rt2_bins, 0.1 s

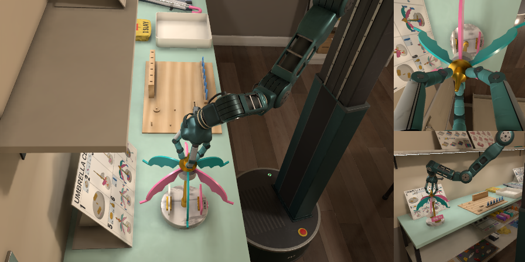R 601 216 280, 18 9 -98, -65 76 -5, 28, tips 0 -23 151, 20 11 151, -19 11 152. Base. Camera 881 903 1183, -27 -63 -72, -94 32 7

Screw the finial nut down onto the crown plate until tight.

0 128 128 128 128 128 165 203 128 128 128 128 128 128 127 128 128 128 128 128
